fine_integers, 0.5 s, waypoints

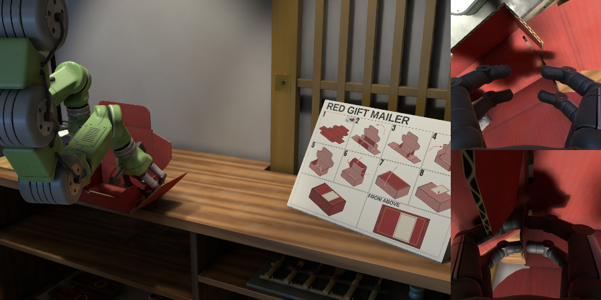R 509 -110 31, 47 -11 -87, 5 99 -10, 0, tips 18 -9 129, 18 6 129, -18 6 129, -18 -8 129. L 467 72 90, 14 5 -99, 60 79 13, 34, tips 18 25 131, 18 -25 131, -18 -25 131, -18 25 131. Base. Camera -553 -930 572, 83 46 -31, 48 -88 -2
50851,-10965,3103,351,26442,-1491,0,1829,-893,12913,1842,600,12942,-1842,639,12866,-1842,-839,12936,46746,7248,9012,9761,28554,1478,3429,1839,2535,13068,1842,-2494,13095,-1842,-2483,13075,-1842,2471,13058,0,0,0

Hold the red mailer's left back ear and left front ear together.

50769,-10977,2638,276,26508,-1596,54,1832,-99,12381,1842,-1099,11749,-1842,-539,12087,-1842,886,11869,47286,10646,8838,1967,30064,2017,3423,1839,2531,13101,1842,-2477,13099,-1842,-2467,13080,-1842,2455,13063,-4,4,3
